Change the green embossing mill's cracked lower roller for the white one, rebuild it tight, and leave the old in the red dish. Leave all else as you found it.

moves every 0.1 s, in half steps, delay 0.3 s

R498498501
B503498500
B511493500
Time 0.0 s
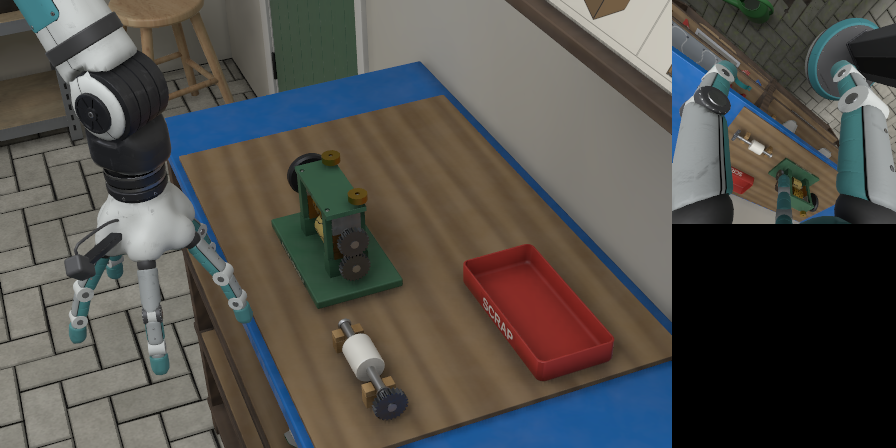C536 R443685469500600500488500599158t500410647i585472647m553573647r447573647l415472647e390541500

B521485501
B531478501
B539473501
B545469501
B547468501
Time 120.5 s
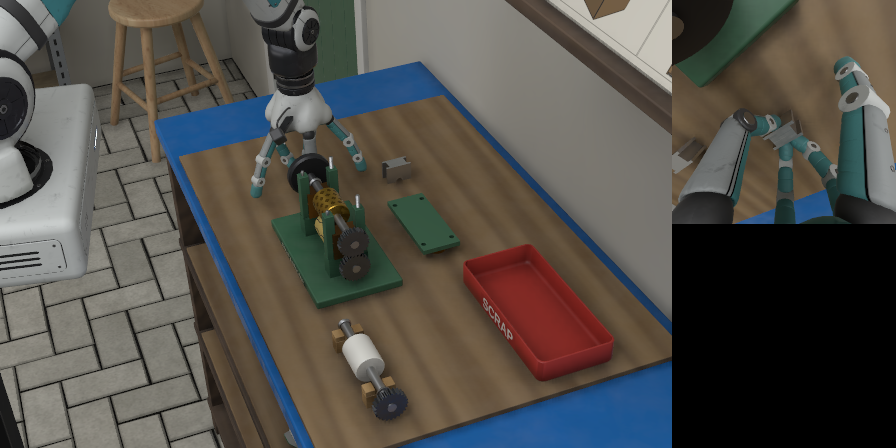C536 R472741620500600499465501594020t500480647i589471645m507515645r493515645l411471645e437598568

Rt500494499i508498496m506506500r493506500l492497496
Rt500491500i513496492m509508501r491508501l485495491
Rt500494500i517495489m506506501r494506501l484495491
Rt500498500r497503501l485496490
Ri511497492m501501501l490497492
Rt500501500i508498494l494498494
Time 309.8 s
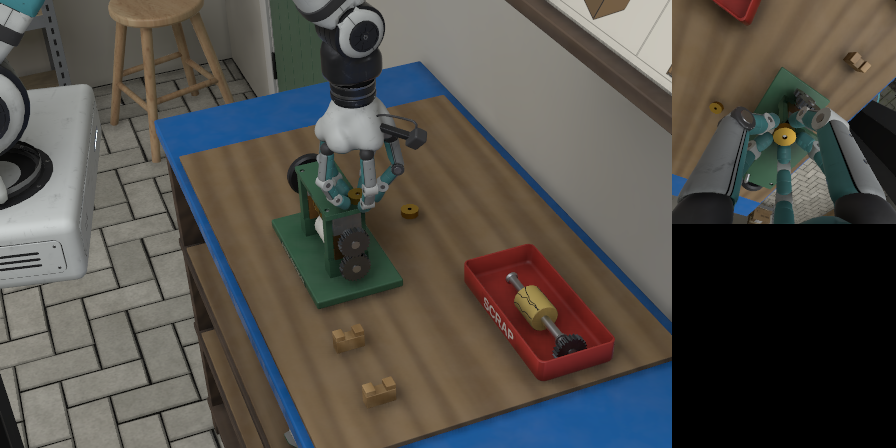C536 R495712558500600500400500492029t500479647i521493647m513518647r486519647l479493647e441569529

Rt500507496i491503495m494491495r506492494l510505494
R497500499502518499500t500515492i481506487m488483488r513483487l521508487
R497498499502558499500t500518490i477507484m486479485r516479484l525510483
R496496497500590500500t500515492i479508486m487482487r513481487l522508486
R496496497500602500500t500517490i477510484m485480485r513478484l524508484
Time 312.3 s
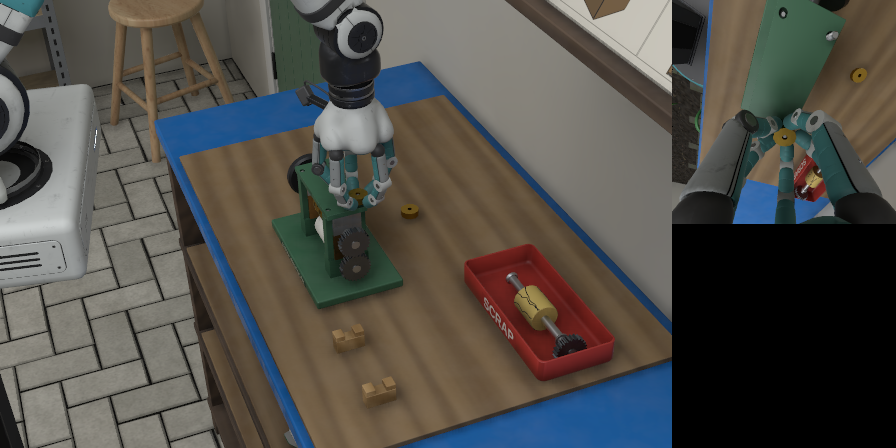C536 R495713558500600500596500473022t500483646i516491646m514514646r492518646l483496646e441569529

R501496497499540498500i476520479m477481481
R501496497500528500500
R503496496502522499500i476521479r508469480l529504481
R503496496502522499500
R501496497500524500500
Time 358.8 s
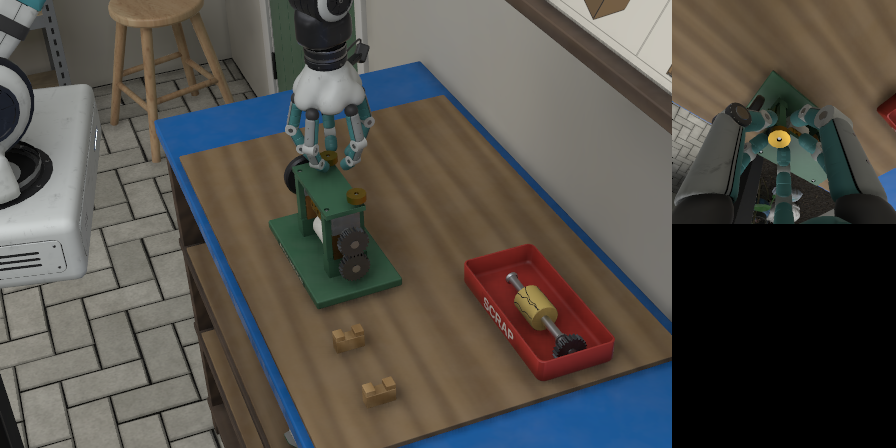C536 R486712584500600500511500401039t500473646i525492646m516522646r484522646l473492647e436571541

R485442496
R480434496l496498500
R478434496
R480442496i501500500
R484452495
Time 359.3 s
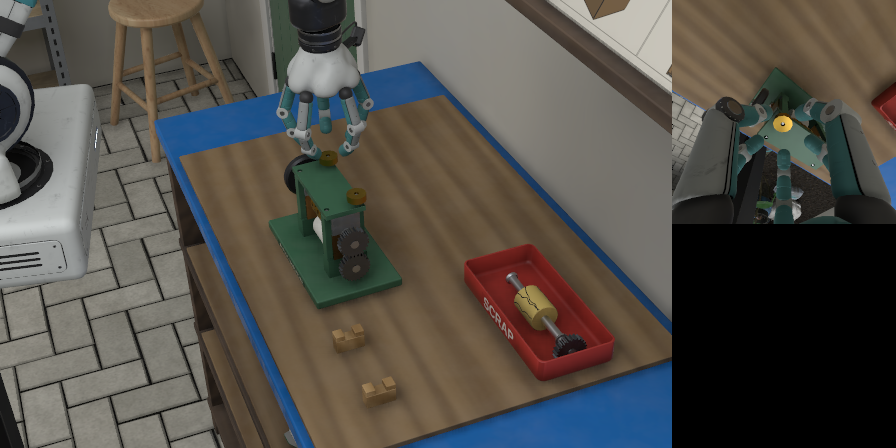C536 R484703584501600500510500400057t500463646i534489646m521529646r479529646l465489647e431567537

R489466496
R492478497
hold
R496496497
hold
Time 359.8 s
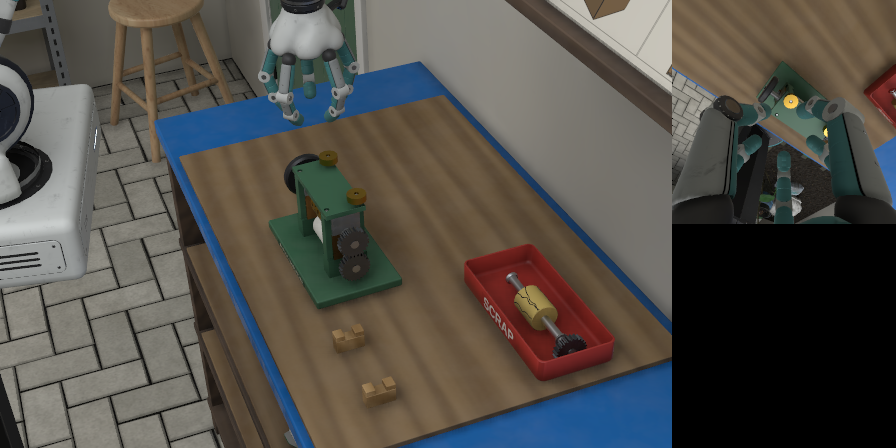C536 R480690583501600500510500400060t500462646i536488647m522531646r477531646l464488647e423560531

hold
hold
hold
hold
hold
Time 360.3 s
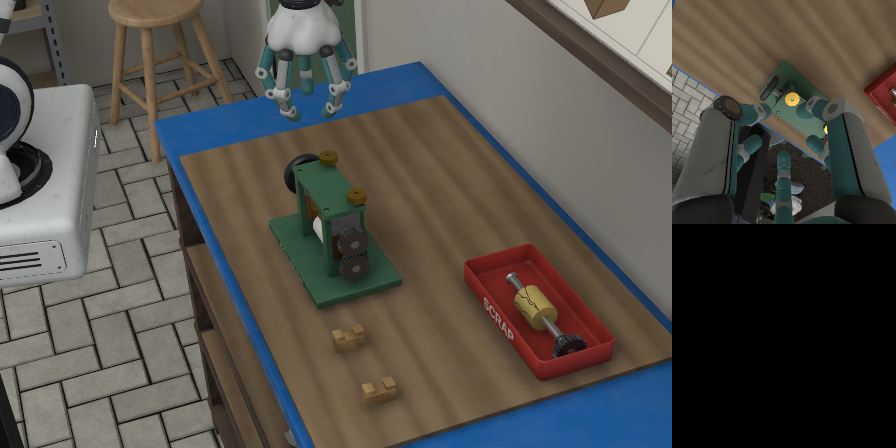C536 R479689583500600500510500400060t500462646i536488647m522531646r477531646l464488647e422560530

hold
hold
hold
hold
hold
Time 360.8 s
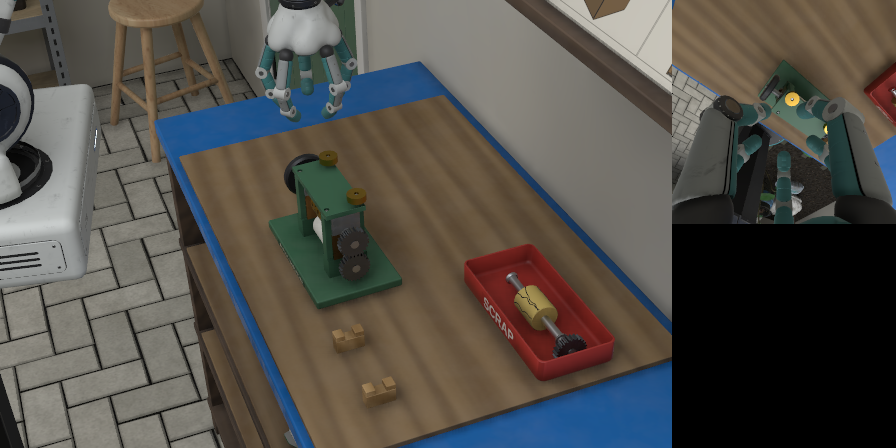C536 R479689583500600500510500400060t500462646i536488647m522531646r477531646l464488647e422560530

done
